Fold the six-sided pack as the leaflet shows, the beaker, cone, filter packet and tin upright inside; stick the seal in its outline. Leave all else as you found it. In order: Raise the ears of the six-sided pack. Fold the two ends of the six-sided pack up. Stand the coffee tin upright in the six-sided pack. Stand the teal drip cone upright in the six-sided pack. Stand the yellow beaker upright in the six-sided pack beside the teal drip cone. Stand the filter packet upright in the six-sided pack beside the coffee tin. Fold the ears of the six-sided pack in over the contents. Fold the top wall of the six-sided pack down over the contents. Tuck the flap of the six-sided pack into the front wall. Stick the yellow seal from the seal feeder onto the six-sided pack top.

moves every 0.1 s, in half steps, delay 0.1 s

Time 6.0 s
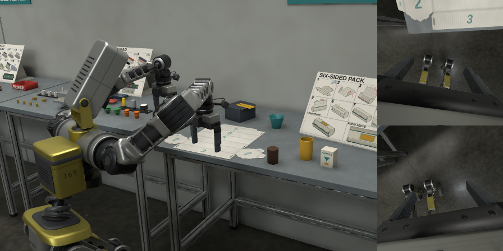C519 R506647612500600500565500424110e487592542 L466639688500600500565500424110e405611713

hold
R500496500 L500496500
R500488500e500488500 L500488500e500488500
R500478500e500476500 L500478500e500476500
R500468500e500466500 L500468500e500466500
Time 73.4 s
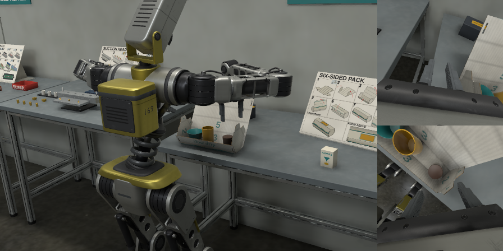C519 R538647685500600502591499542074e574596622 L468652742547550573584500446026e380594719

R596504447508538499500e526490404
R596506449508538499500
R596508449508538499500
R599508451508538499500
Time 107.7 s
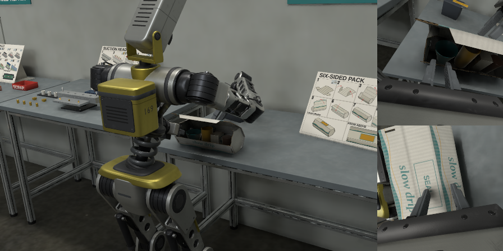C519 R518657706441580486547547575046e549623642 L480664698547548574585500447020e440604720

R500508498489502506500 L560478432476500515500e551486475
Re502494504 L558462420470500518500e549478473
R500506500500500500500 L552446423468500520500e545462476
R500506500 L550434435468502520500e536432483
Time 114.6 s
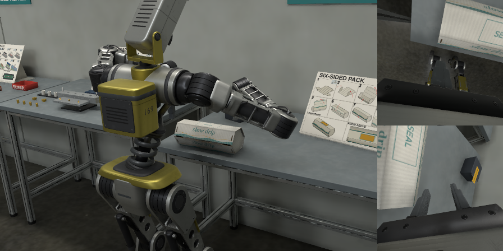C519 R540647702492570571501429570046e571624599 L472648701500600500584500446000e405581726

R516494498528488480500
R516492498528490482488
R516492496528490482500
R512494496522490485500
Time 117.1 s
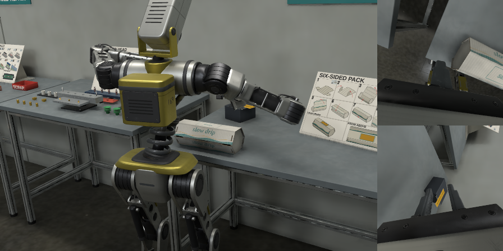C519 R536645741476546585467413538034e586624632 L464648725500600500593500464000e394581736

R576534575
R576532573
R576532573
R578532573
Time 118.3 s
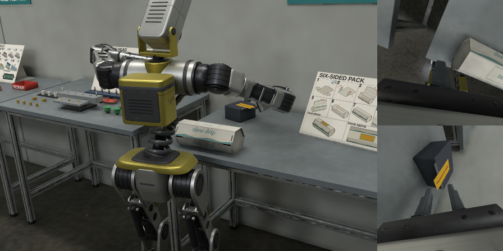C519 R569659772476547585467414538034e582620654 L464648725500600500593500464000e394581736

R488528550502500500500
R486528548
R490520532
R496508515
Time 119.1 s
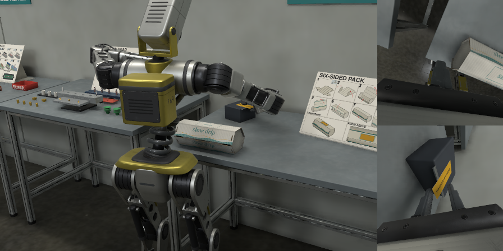C519 R566664782476546586467413538034e573625665 L464648725500600500593500464000e394581736

R500500500500500500466
hold
hold
hold
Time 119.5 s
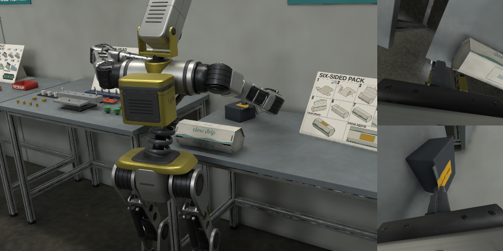C519 R566664782476546586467413538000e573625665 L464648725500600500593500464000e394581736

R500498500
R500490500
R500480500
R496466502
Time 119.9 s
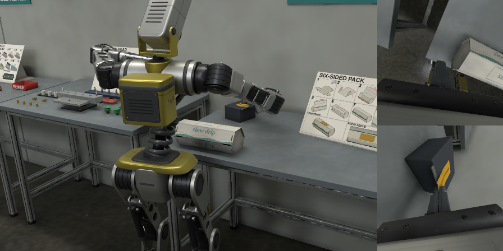C519 R566663782476546586467413538000e573624664 L464648725500600500593500464000e394581736

R495452505
R489440511e517460508
R484432516
R475422509500496500500
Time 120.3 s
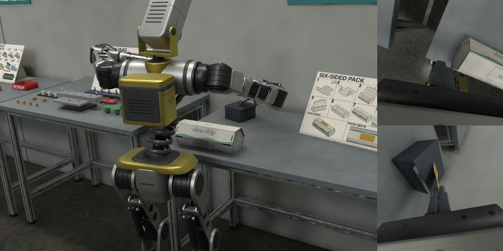C519 R565652784477546586467413537000e576618665 L464648725500600500593500464000e394581736

R469420494498492500500
R461430467500486500500
R452448440500478500500
R450466424500474500500
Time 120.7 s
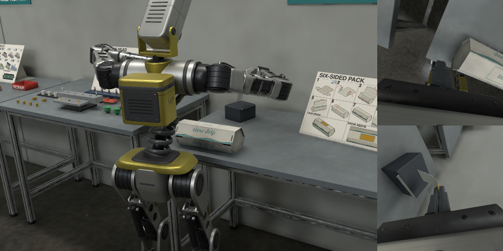C519 R557636780470546584464413535000e581611664 L464648725500600500593500464000e394581736

R449478416500472500500
R447484414500472500500e529492442
R446484412500472500500
R448484412500472502500
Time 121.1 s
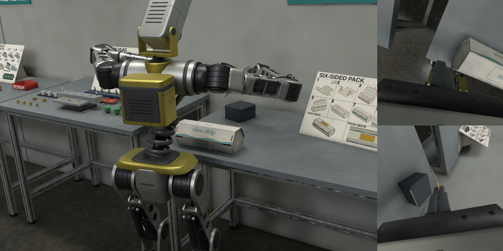C519 R546631762455546576458414527000e587609652 L464648725500600500593500464000e394581736

R448484412500472502500
R448484412500474500500
R453484417500474500500
R469490448
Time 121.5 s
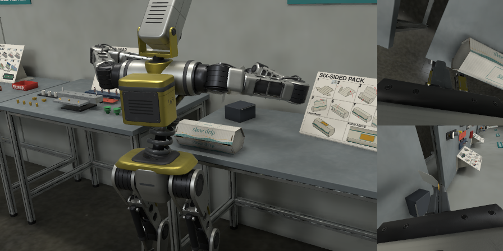C519 R535628744441546566453414519000e591608640 L464648725500600500593500464000e394581736

Re503492492
hold
R500500502500498500500
hold
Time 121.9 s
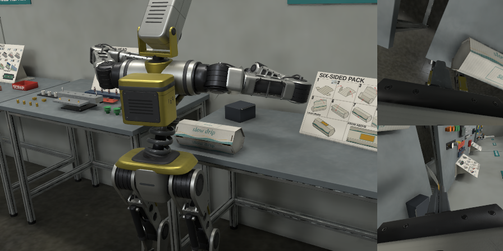C519 R533627739438546564453413517000e592606637 L464648725500600500593500464000e394581736

hold
hold
hold
hold
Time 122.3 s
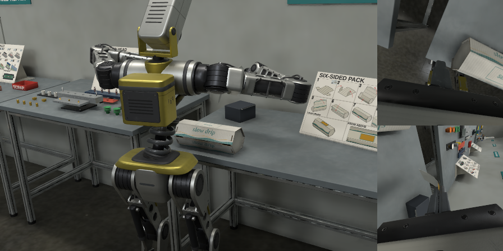C519 R533627739438546563453413517000e592606637 L464648725500600500593500464000e394581736

R500500498
hold
hold
hold
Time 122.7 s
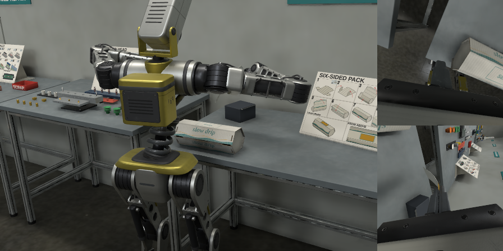C519 R533627739438546563453413517000e592606637 L464648725500600500593500464000e394581736

B495500495
B484500481
B469501463
R501496494 B458502449
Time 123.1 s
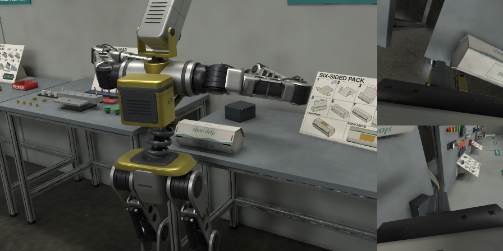C519 R535627733440546565453414519000e591606632 L466648721500600500592500461000e395581735

L501498496 B454502444
R500500498 B458502449
B469501463
B485501482
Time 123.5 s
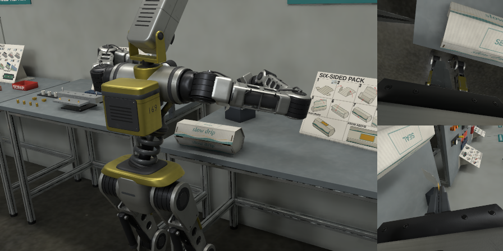C519 R541627703451546574457413525000e581606595 L472648702500600500585500447000e404581728

R499502506 L499502504
hold
hold
hold
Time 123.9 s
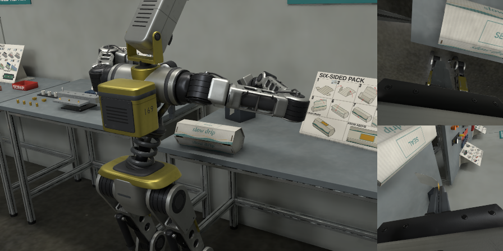C519 R541627701452546575457413526000e578606588 L472648701500600500584500446000e405581726

hold
hold
R462510503 L514500512511500493500
R426520504 L528498527521498487500
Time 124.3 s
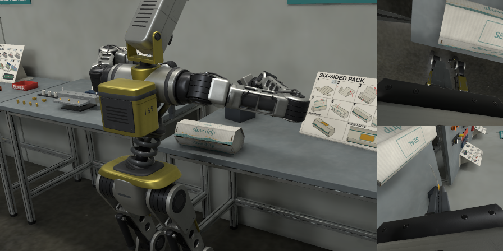C519 R541627701453546575457414526000e579606588 L472648701500600501584500446000e405581727

R410524504 L532498532524498485500
R412522505 L534498532526498483500
R418520505 L534496530526500483500
R428518503 L530496528524500485500
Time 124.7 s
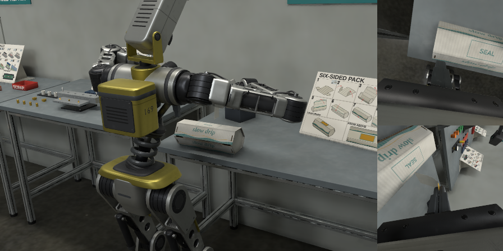C519 R522632702452546575457413526000e578609594 L479648708512597519585500447000e407581727

R446516501 L518498518515498490500
R462510501
R476506501
R484504502 L500500500
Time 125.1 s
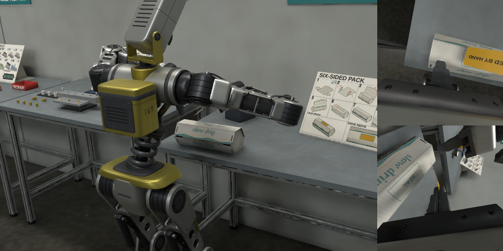C519 R511635702452546575457413526000e576614600 L482647711518594528585500448000e409581727

hold
hold
R500500500
hold
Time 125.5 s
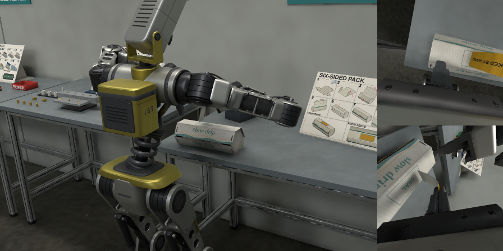C519 R510635702452546575457413526000e575615601 L482647711518594528585499448000e409581727

hold
hold
hold
hold
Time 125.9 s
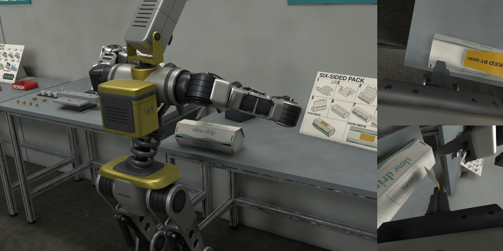C519 R510635702452546575457413526000e575615601 L482647711518594528585499448000e409581727

hold
hold
hold
R500508498
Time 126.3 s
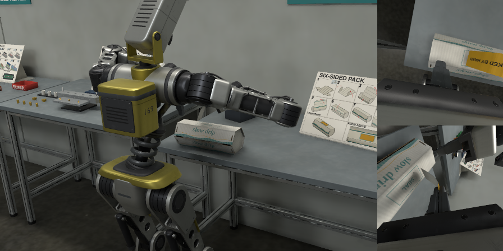C519 R510635702452546575457413526000e575615601 L482647711518594528585499448000e409581727

R500514498
R502518498
R502516498
R500514498
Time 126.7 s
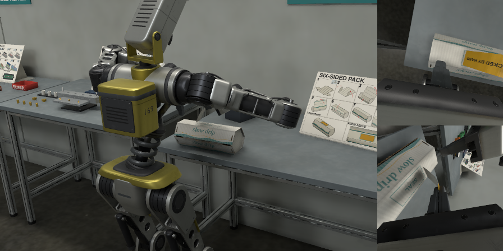C519 R510638702452546575457414526000e575616600 L482647711518594528585499448000e409581727

R500514500
R504512498
R507512495 L504500499
R519522488 L522504499498500502500
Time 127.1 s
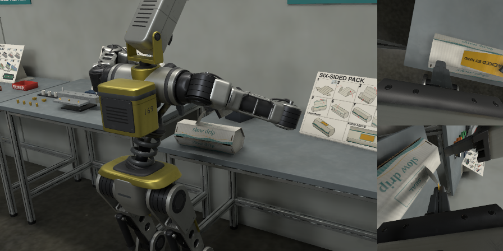C519 R510641702452546575457413526000e575617600 L482647711518594528585499448000e409581727

R526534484 L542506501
R528538484 L554508499496500502500e554498499
R521538487 L554508497494500503500
R515532490 L552508497494500503500
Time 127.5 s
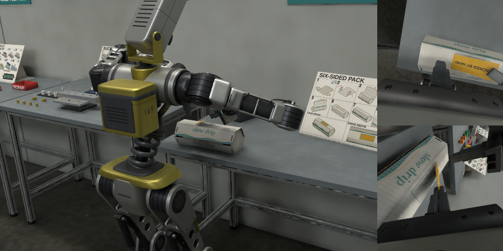C519 R515648698452546575457413526000e575616594 L491649711516595526585500448000e417581727

R511528493 L552512493496500502500
R511524494 L549518488496502502500
R507518495 L544522484496502501500
R506510497 L527516488498500500500
